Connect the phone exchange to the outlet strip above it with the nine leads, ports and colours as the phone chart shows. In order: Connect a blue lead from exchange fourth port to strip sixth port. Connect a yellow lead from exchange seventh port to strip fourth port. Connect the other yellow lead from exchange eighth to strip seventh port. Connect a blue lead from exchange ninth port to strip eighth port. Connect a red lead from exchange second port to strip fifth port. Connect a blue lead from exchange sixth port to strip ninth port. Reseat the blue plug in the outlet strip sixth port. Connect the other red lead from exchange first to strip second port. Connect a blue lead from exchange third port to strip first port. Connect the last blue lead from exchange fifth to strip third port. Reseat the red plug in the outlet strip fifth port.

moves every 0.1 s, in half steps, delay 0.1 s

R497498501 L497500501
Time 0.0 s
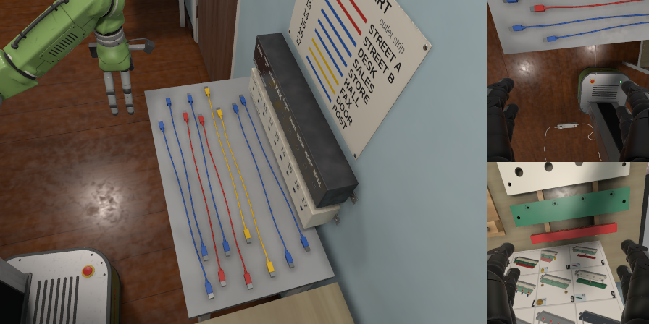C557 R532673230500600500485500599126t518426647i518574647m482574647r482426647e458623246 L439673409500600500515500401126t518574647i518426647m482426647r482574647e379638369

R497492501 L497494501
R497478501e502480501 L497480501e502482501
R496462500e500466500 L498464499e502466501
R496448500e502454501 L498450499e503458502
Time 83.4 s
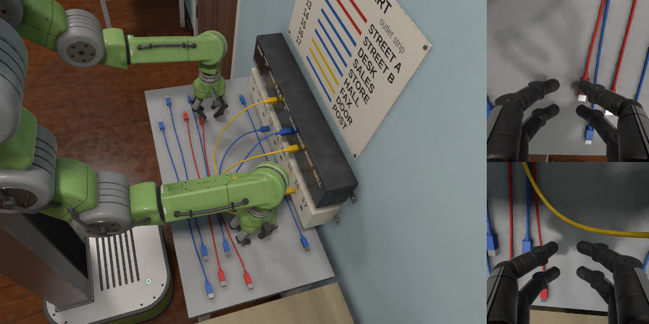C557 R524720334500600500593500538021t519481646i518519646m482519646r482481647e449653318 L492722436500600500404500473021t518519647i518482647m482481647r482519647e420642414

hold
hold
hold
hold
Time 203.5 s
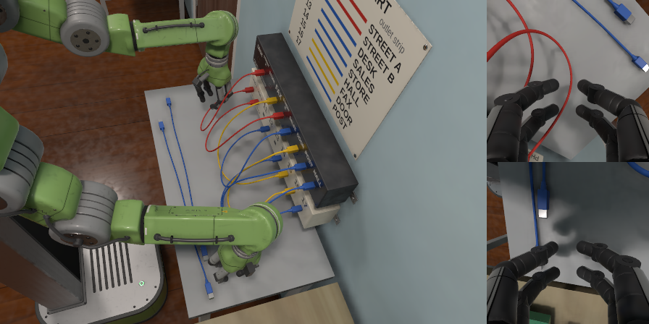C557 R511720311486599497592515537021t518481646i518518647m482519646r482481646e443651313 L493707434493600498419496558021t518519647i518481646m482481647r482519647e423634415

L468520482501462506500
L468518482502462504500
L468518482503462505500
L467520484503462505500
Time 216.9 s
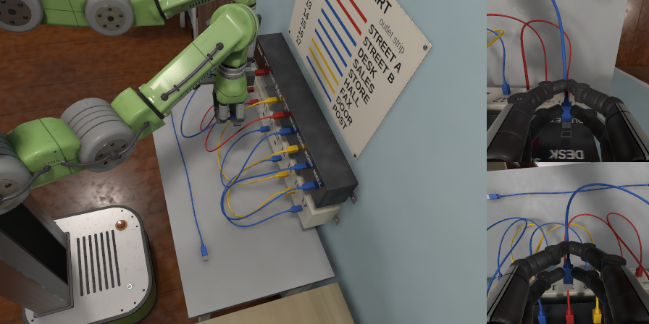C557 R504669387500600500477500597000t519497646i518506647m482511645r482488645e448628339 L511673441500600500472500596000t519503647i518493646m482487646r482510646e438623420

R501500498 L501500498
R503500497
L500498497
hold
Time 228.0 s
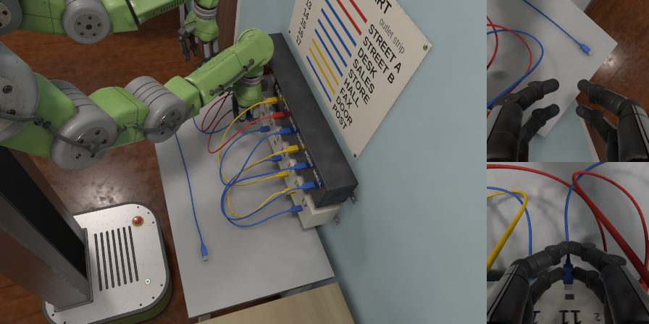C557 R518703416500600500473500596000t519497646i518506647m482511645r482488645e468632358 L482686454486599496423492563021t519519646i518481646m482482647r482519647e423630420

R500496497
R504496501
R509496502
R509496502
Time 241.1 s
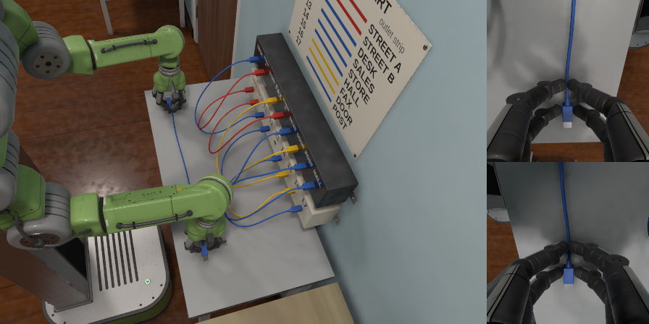C557 R493728330493600498597507524000t519495648i518509648m482515647r482486646e423654313 L460728445494600498405494471000t519506648i518491647m482485647r482514647e400646408

Rt500526484i500465477m500466481r500534481 Lt500479487i500529483m500528486r500472486
Rt500534475i500456464m500456469r500543469 Lt500468478i500542468m500541473r500459473
Rt500532477 Lt500466475i500545464m500543469r500457469
Ri500458466m500458470r500541470 Lt500467476i500544465
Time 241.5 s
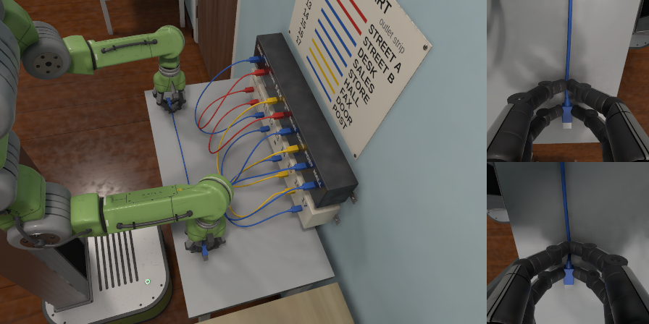C557 R493728330493600498597507524000t519499646i518507646m482512646r482489645e423654313 L460728445494600498405494471000t519504647i518493647m482488646r482511646e400646408

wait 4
Rt499530478
R499500502
hold
hold
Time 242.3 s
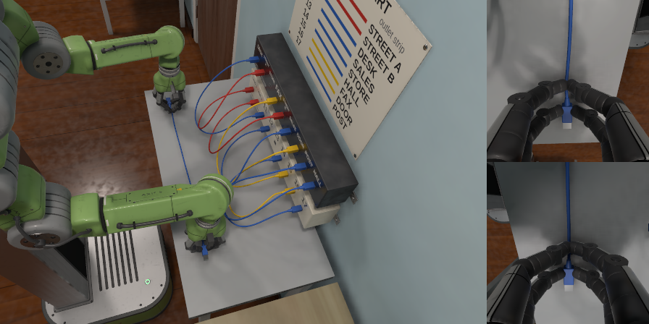C557 R493728331493600498597507524000t519498646i518507646m482512646r482489645e424654313 L460728445494600498405494471000t519504647i518493647m482488646r482511646e400646408

hold
R499484502498500506500 L500484500499500504500
R500466503497500510500 L503464500497502510500
R501446506500494510500 L514438499498508509500
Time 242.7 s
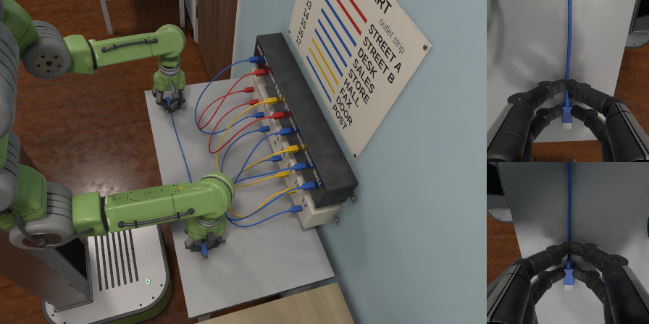C557 R493726331491600497597510524000t519498646i518507646m482512646r482489645e424654313 L460726445492600497405491471000t519504647i518493647m482488646r482511646e400646408

R497438507501486508500 L524422496498514506500
R497444507502476504500 L533418494496524502500
R497456507503470500500 L536424491496534499500
R497470503504466498500 L536430488495538496500
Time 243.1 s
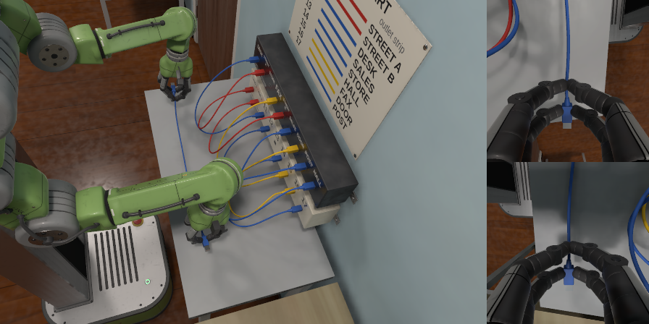C557 R493715332487599497592513536000t519498646i518507646m482512646r482489645e427653313 L466711444488599497402488484000t519504647i518493647m482488646r482511646e404643410

R497478500506466499500 L531436484495538496500
R498484499506466499500 L529442480495538496500
R500486497504466498500 L527444476495538496500
R498488496504466498500 L527448473495538496500
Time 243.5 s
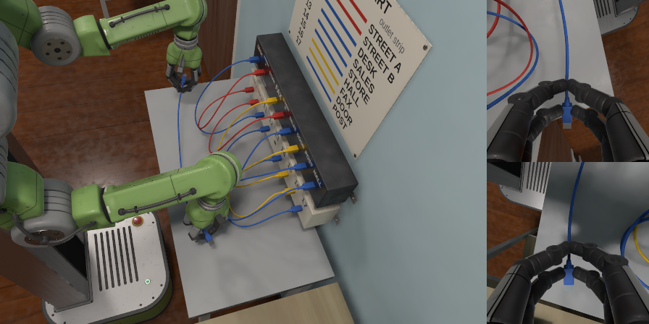C557 R493710333489599497581510558000t519498646i518507646m482512646r482489645e426652313 L473698440490600497401491513000t519504647i518493647m482488646r482511646e408639412

R500486497504468498500 L528452471497538495500
R500486497504468498500 L530454470498538496500
R500488497504466495500 L531456468498538496500
R501488498504466495500 L533460465498538496500
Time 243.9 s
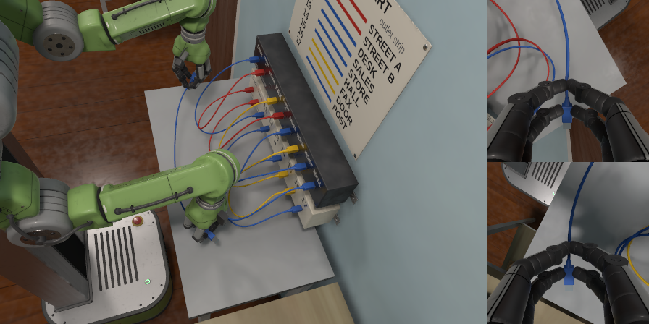C557 R493708332491600498564507576000t519498646i518507646m482512646r482489645e424651313 L479688434493600498409494540000t519504647i518494646m482488646r482511646e410636412

R501488498503466497500 L536462465497538495500i500543466
R501488498503468497500 L536464465498538496500
R501488498503468497500 L538468466498538496500e531496500
R501486498503466497500 L541470466498536496500e534498499
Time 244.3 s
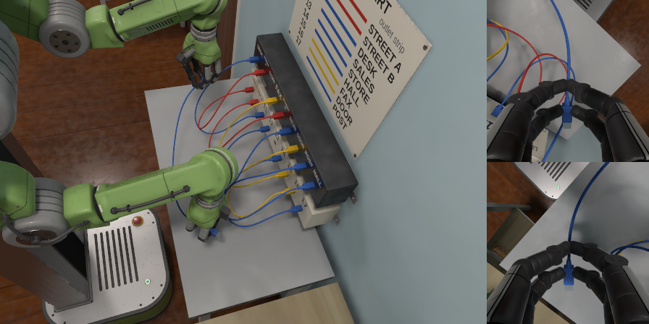C557 R494705332495600498544504590000t519498646i518507646m482512646r482489645e423650313 L487680427495600499423497564000t519503646i518494646m482488646r482511646e415633412

R501486498503466497500 L543474466498538496500
R503486500503466497500 L546476465498538496500
R503488500501466496500 L549478468499538494500
R502486501501464496500e498500499 L552482470501538496500e545484495
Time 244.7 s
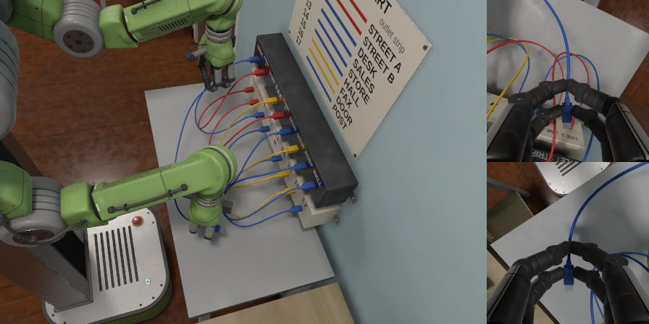C557 R495703332497600499520501598000t519498646i518507646m482512646r482489645e422649312 L497675420498600499444500583000t519503646i518494646m482488646r482511646e423632412

R500484503501462498500e500498500 L556486476500536497500
R505484504501462498500e504494501 L564490485500532497500
R506484505501464498500e507494501 L566496492500528497500
R505488507500472500500e507496501 L555500499500518497500
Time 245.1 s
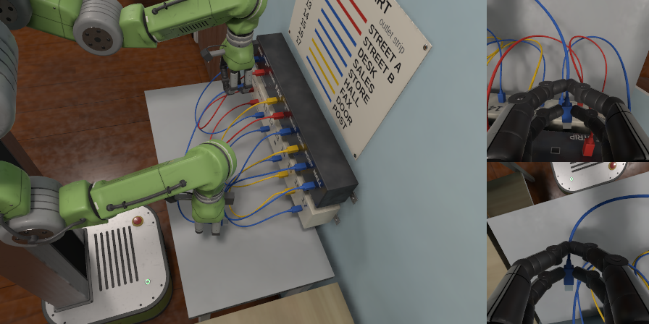C557 R496700332499600499493500600000t519498646i518507646m482512646r482489645e423649312 L510673416499600499467500594000t519503646i518494646m482488646r482511646e435629411

R503490505500482500500e507496501 L540500504500508497500
R502494501500490500500 L519498505
L503498503500500497500
hold
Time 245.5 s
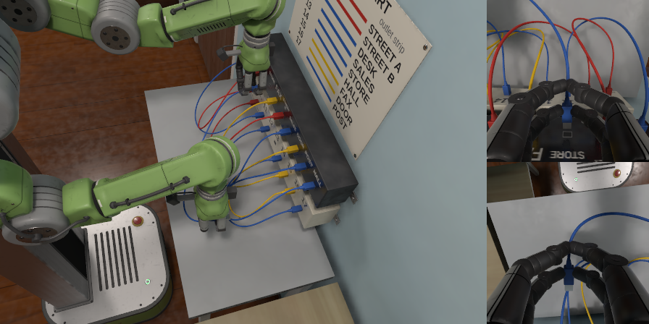C557 R497698333499600499480500598000t519498646i518507646m482512646r482489645e424648313 L518673416499600499473501596000t519503646i518494646m482488646r482511646e443628412

hold
hold
hold
L502498501
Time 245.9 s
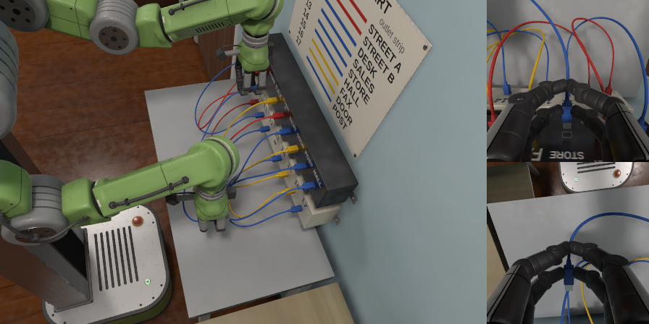C557 R497698333499600499480500598000t519498646i518507646m482512646r482489645e424648313 L518673416500600499473501596000t519503646i518494646m482488646r482511646e443628412

L506500502
L507500503
L507500503
L507500503
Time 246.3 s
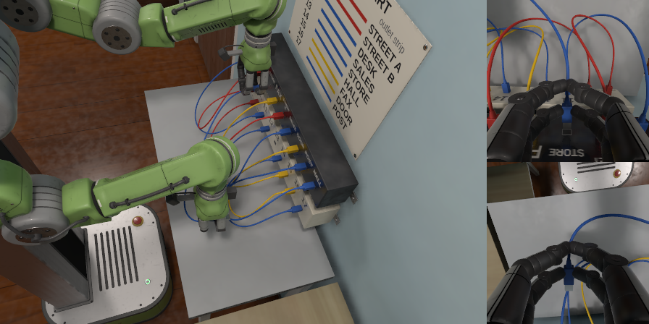C557 R497698333499600499481500598000t518498646i518507646m482512646r482489645e424648313 L519673417500600499473501596000t519503646i518494646m482488646r482511646e444628412

L509500502
L509498502
L506496502
L506496502
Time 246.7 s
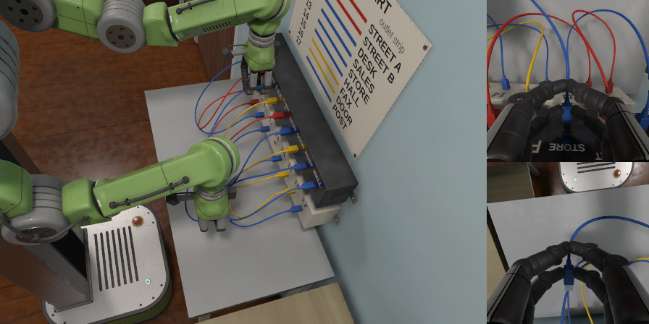C557 R497698333499600499481500598000t518498646i518507646m482512646r482489645e424648313 L522673417500600499472501596000t519503646i518494646m482488646r482511646e446627412

L506494502
L507494503
L512496504
L515498504
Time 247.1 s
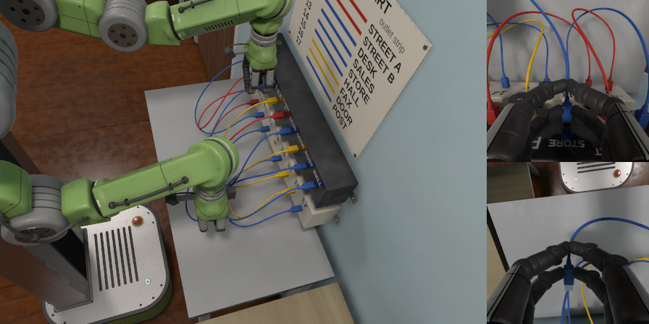C557 R496698333499600499481500598000t518498646i518507646m482512646r482489645e424648313 L523673418500600499473501596000t519503646i518494646m482488646r482511646e448627413

L512496504
L510496503
L513496503
L515498504
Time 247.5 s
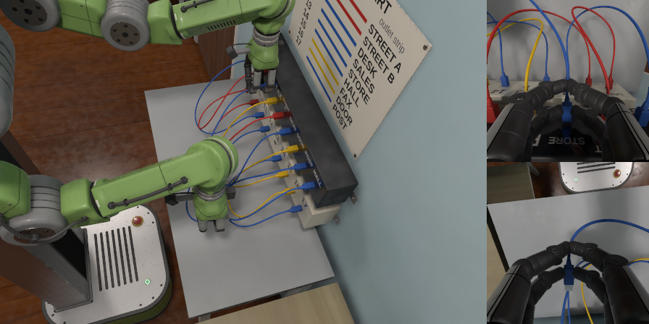C557 R496698333499600499481500598000t518498646i518507646m482512646r482489645e424648313 L523673418499600499473501596000t519503646i518494646m482488646r482511646e449626413

L515496504
L512498504
L512496504
L515496504
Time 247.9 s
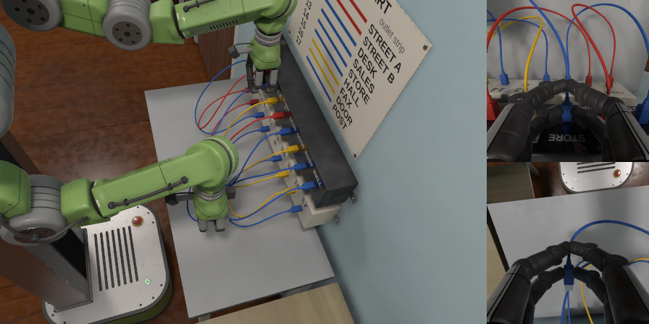C557 R496698333499600499481500598000t518498646i518507646m482512646r482489645e424648313 L525673418499600499473501596000t519503646i518494646m482488646r482511646e450626413

L516498505
R503502503500500500500 L519498505
hold
L504500501500500500500
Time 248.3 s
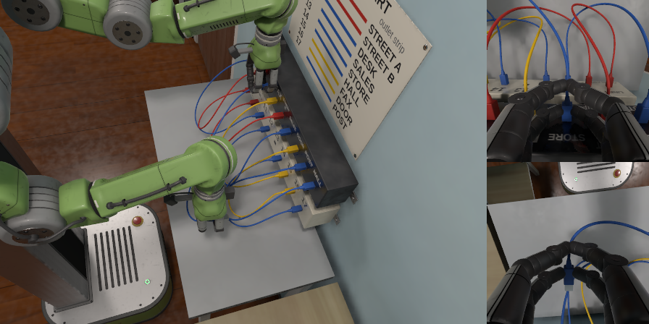C557 R496698333500600500481500598000t518498646i518507646m482512646r482489645e424648313 L525673418499600499473500596000t519503646i518494646m482488646r482511646e451625413

hold
R504500501
hold
hold
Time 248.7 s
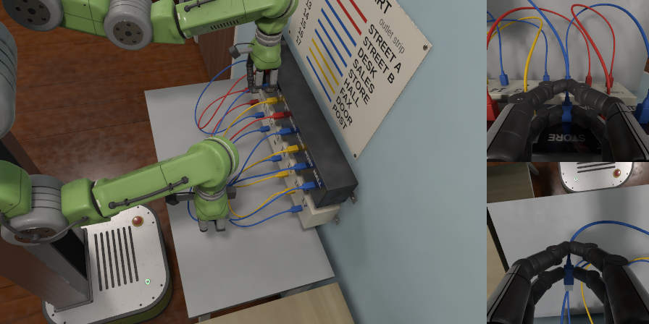C557 R496698333500600500481500598000t518498646i518507646m482512646r482489645e424648313 L525673418499600499473500596000t519503646i518494646m482488646r482511645e450625413

hold
L503496500500500497500
L500496500
L498498499
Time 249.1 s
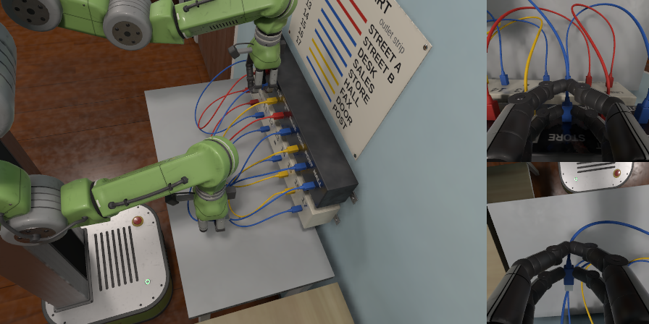C557 R497698333500600500481500598000t518498646i518507646m482512646r482489645e424648313 L524673418500600499473501596000t519503646i518494646m482488646r482511646e450626413

L494498498
hold
hold
hold
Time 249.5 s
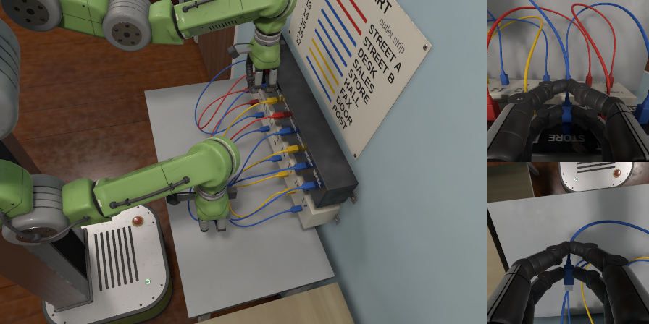C557 R497698333499600499481500598000t518498646i518507646m482512646r482489645e424648313 L524673418500600499473501596000t519503646i518494646m482488646r482511646e449626413

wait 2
L496496499t499470479i500541468m500541472r500460472
L497494497t499482487i500528481m500529483r500471483
L497494497t499503497i500504495m500508496r500493496
L496490499t500515500i500489500m500494501r500507501
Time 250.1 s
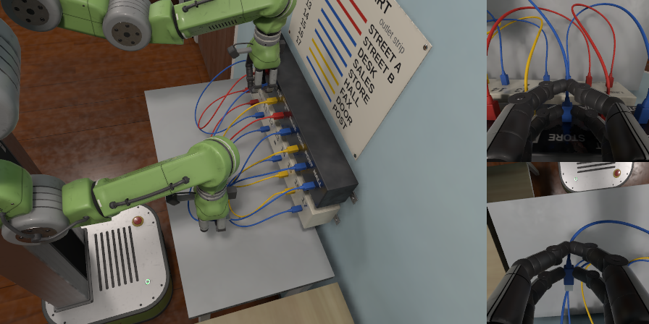C557 R497698333499600499481500598000t518498646i518507646m482512646r482489645e424648313 L524673418500600499473501596000t519504646i518494646m482488646r482511646e449626413

L490484497t500516501i500486502m500493501r500508501
L482478493i500485503m500493501r500507501
L473472483t500504500i500493501m500496500r500504500
L470472468i500498500m500499500r500501500
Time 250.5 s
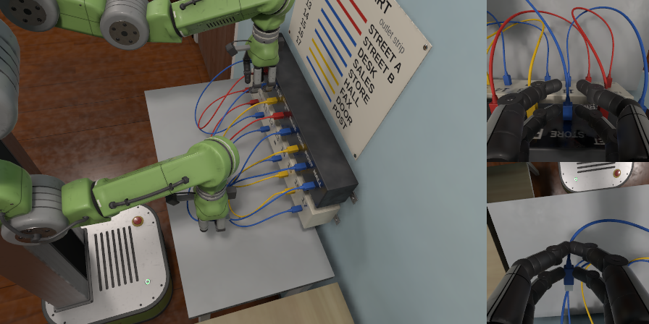C557 R497698333499600500481500598000t518498646i518507646m482512646r482489645e424648313 L523670417500600499473501596020t519519647i518483646m482482647r482518647e448625413

L493484445t500499500i500501500r500499500
L518496427502500501500
L525500415
L521500414
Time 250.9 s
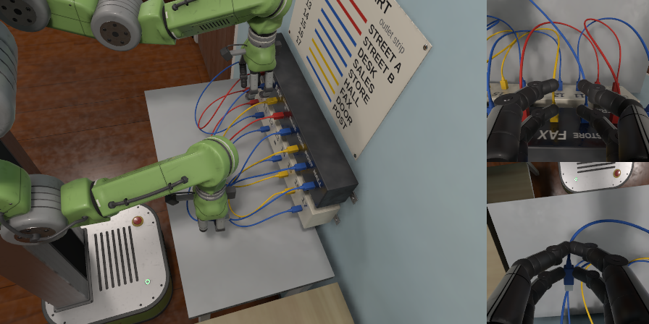C557 R496698333500600499481500598000t518498646i518507646m482512646r482489645e424648313 L521666407500600500473500596022t519519646i518481647m482481647r482519647e447623408

L524496432
L530496457
L521496481
L507498495
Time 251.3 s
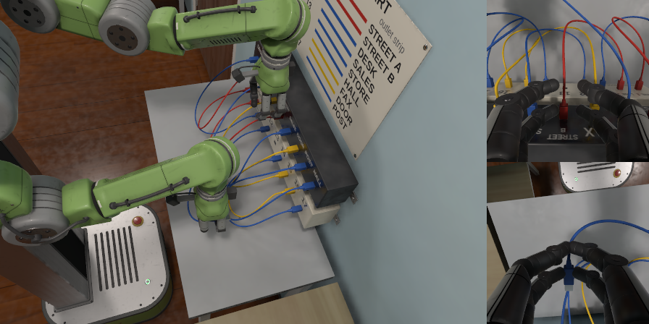C557 R497698333499600500481500598000t518498646i518507646m482512646r482489645e424648313 L527666393499600501473499596021t519519646i518482647m482481647r482518647e453620403

hold
hold
hold
hold
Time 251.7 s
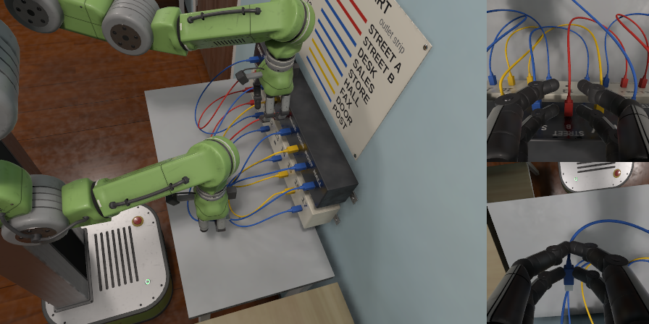C557 R497698333499600500481500598000t518498646i518507646m482512646r482489645e424648313 L529666392500600500473500596021t519519646i518482647m482481647r482518647e454619402

hold
L496498502
hold
hold
hold
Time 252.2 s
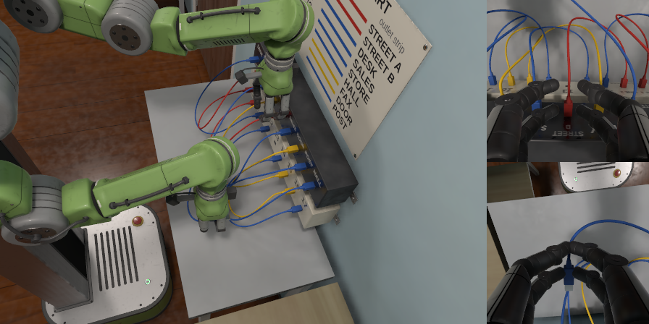C557 R497698333499600500481500598000t518498646i518507646m482512646r482489645e424648313 L528666392500600500473500596021t519519646i518482647m482481647r482518647e454619402

hold
L506510502
L513522506501498498500
L512528507
L509526505
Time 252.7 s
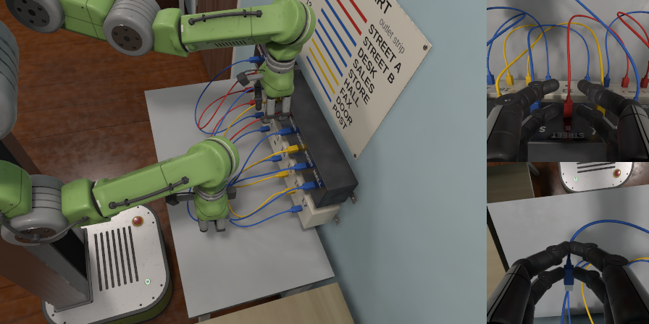C557 R497698333500600500481500598000t518498646i518507646m482512646r482489645e424648313 L530668393500600500473500596021t519519646i518482647m482481647r482518647e455620402

L503520503
L500512503
L497506503
L497502500
